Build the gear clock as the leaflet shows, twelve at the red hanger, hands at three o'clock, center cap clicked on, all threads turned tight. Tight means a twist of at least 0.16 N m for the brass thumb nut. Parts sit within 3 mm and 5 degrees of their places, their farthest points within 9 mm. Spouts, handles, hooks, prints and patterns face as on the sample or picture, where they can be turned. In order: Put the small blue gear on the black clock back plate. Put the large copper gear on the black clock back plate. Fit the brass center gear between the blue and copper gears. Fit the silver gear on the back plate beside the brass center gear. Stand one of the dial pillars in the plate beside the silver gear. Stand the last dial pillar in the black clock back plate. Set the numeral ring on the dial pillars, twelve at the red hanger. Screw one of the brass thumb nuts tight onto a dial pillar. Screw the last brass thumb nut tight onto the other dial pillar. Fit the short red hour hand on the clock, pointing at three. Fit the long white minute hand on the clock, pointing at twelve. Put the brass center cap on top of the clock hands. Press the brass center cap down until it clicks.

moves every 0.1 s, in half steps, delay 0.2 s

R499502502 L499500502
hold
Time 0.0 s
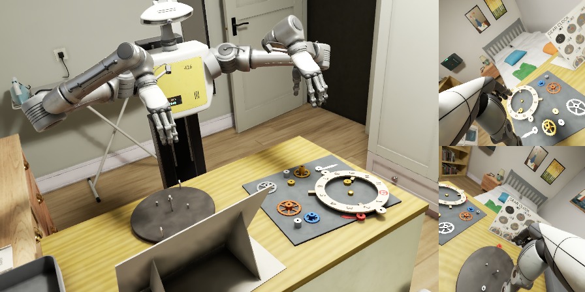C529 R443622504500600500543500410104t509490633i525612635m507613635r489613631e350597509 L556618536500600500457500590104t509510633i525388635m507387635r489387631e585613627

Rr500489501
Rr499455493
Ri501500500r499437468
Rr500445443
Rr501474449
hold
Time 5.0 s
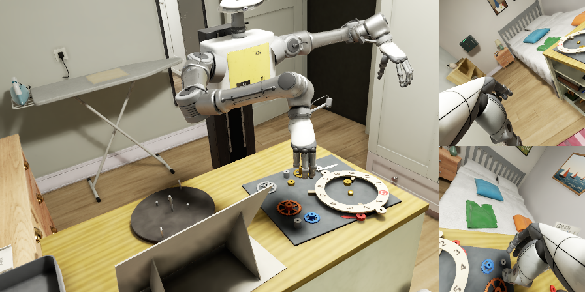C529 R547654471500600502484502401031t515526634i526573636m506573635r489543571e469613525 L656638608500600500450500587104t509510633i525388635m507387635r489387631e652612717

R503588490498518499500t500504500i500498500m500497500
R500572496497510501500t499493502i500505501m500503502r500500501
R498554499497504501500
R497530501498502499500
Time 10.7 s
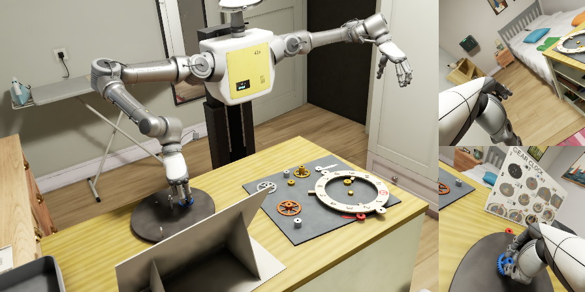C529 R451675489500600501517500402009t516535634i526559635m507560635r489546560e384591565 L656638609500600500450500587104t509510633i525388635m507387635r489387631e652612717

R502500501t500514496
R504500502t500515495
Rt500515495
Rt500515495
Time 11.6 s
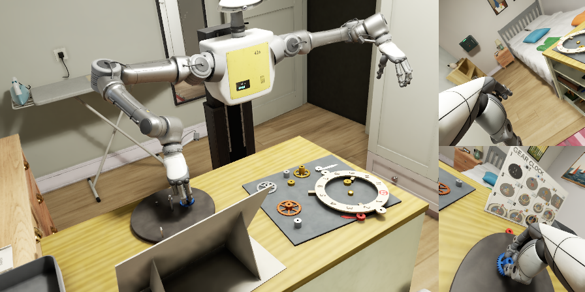C529 R451675489500600501517500401009t516534634i526559635m507560635r489546560e385591565 L656638609500600500450500587104t509510633i525388635m507387635r489387631e652612717

R500510504t501515495
R500512504t501515495i499494498
R498512504t501515495
R499512502t501515496
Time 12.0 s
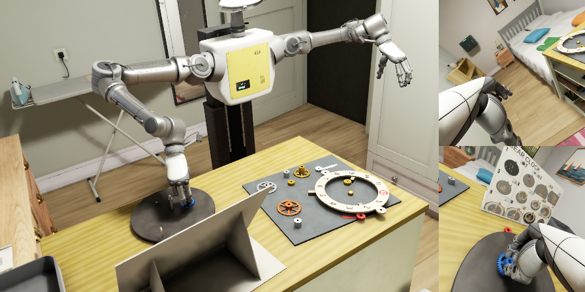C529 R451677489500600499510500401009t516534634i525560635m507560635r489546560e385593564 L656638609500600500450500587104t509510633i525388635m507387635r489387631e652612717

R499512502t501514496m499490495
R499512502t501514496
R501512503t501515496
R501512503500502500500t501515496
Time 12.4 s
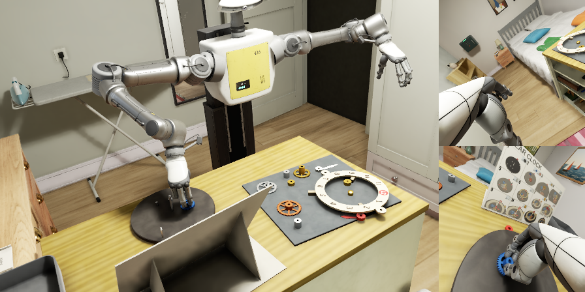C529 R451680489500600500510500401009t516534634i526559635m507561635r489546560e385594563 L656638609500600500450500587104t509510633i525388635m507387635r489387631e652612717

R499512502t501515496
R499510502500500500500t501515495
Rt501515495
Rt501515495
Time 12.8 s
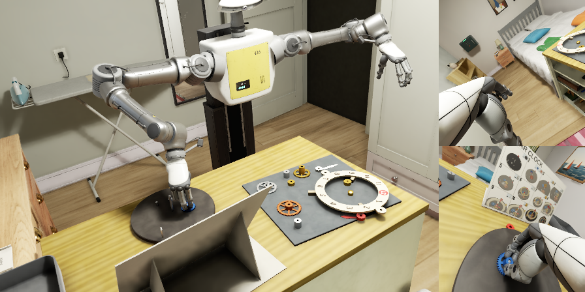C529 R451682489500600500509500400009t516534634i526559635m507560635r489546560e385595562 L656638609500600500450500587104t509510633i525388635m507387635r489387631e652612717

Rt501515495
Rt501515495
R499504502501492498500t501515495i498495498
R499502502503476499500t501515495
R499502502503474499500t501515496
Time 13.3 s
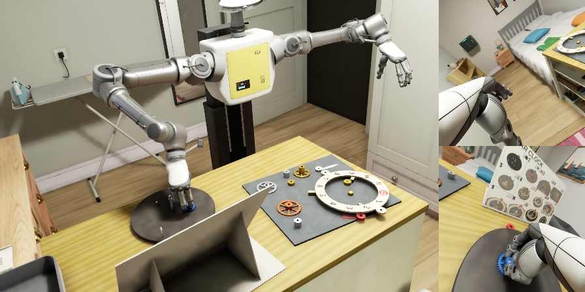C529 R451682489500600500512500401009t516534634i526559635m507560634r489546560e385595563 L656638609500600500450500587104t509510633i525388635m507387635r489387631e652612717

R499502502500484500500t501515496
Rt501515496
Rt501515495
Rt501515495
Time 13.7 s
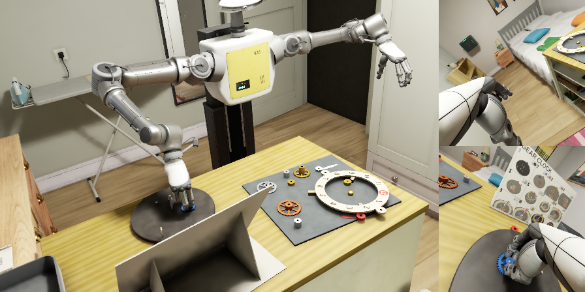C529 R451682489500600500524500403010t516534634i525560635m507560634r489546560e385594564 L656638609500600500450500587104t509510633i525388635m507387635r489387631e652612717

Rt501508498i499497499m499495498
R500500500t500500501i500499500m500499500
Rt500499500i500501500m500501500
hold
R499500502t500500499i500502500m500501500
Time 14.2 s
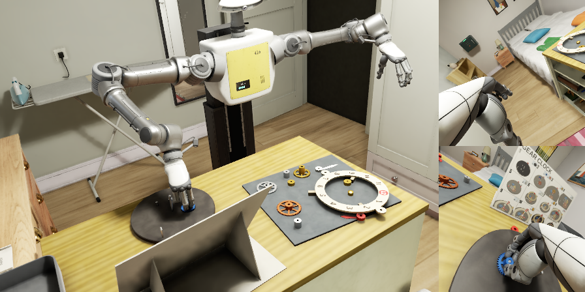C529 R451682489500600500524500403011t516532634i526560635m507561635r489546560e385594564 L656638609500600500450500587104t509510633i525388635m507387635r489387631e652612717

Rt500499500m500502500
Rt499496500i500506500m500506500
Rt499492500i500513500m500513500r500498505
R501490503r500497507
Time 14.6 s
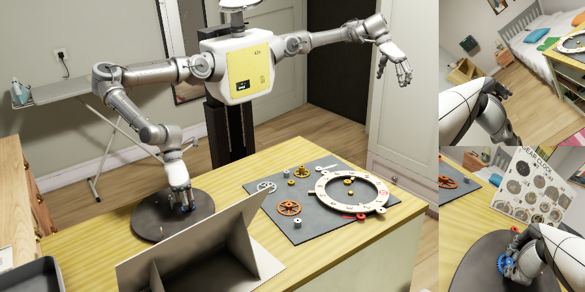C529 R451681489500600500524500403016t515531634i526563635m507564635r489546560e385594564 L656638609500600500450500587104t509510633i525388635m507387635r489387631e652612717

R503472504t499496500r500497507
R518460500t500500501r500499506
R544458497t500502500r500500504
R572468495r500501503
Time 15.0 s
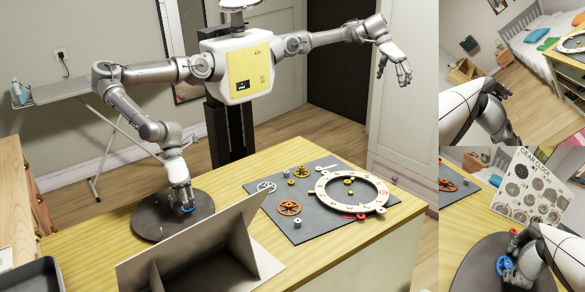C529 R453676489500600500524500403034t514524634i526575635m507575635r489543568e385592564 L656638609500600500450500587104t509510633i525388635m507387635r489387631e652612717

R590482494
R601492490r500500501
R604498489499498497500
R603500491
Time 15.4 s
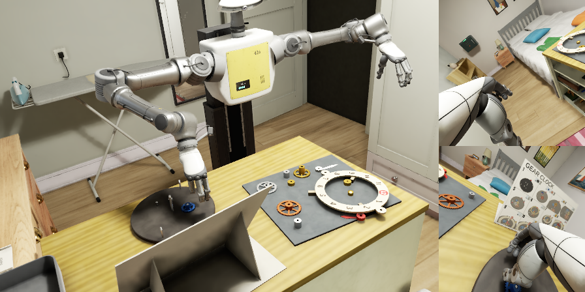C529 R471672487500600501524501403032t515526634i526575635m507575635r489544571e391601555 L656638609500600500450500587104t509510633i525388635m507387635r489387631e652612717

R602500493
R602500493
R603500491499498502500
R603500491
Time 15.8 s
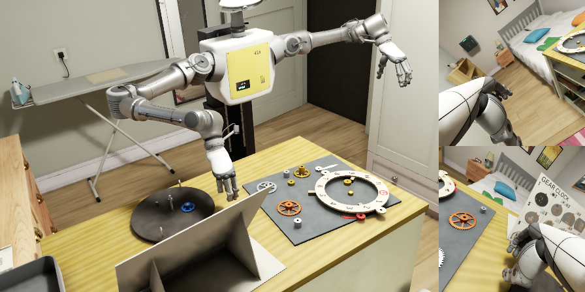C529 R492671485501600501525500403032t515526634i526575635m507575635r489543571e405612542 L656638609500600500450500587104t509510633i525388635m507387635r489387631e652612717

R603500491
R602502493
R600504492498498499500
R593512493
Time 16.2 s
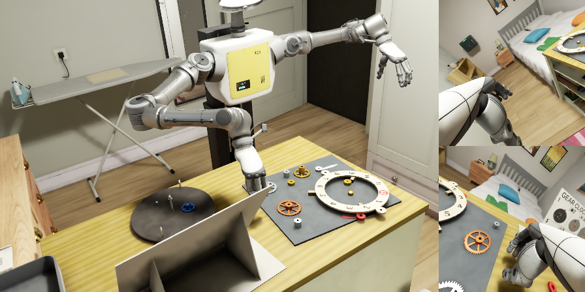C529 R515671483500600501526501403032t515526634i526575635m507575635r489543571e424618532 L656638609500600500450500587104t509510633i525388635m507387635r489387631e651612717

R580524493
R556532495
R528538498
R506532501
